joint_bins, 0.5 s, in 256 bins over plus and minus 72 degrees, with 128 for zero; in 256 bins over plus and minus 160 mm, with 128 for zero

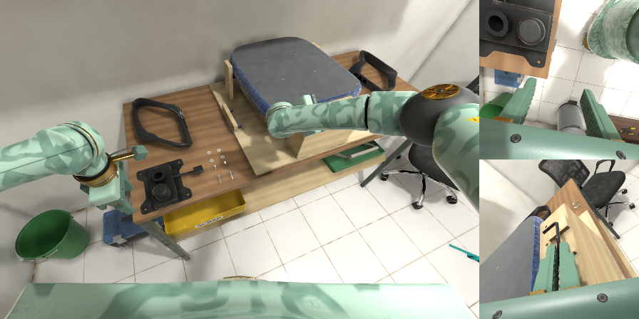R joints 84 16 -118 73 77 -129 29, 598 -280 1023, 48 -82 -30, -81 -29 -52, 4. L joints 49 67 -64 131 101 -107 25, 325 282 980, 2 0 -100, -94 -35 -1, 57. Torso joints 420. Base. Head 0 54. Camera 113 0 1447, 58 0 -81, 0 -100 0

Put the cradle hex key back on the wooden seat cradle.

128 128 128 128 128 128 128 0 129 134 129 136 132 128 132 133 128 128 128 128 128 128
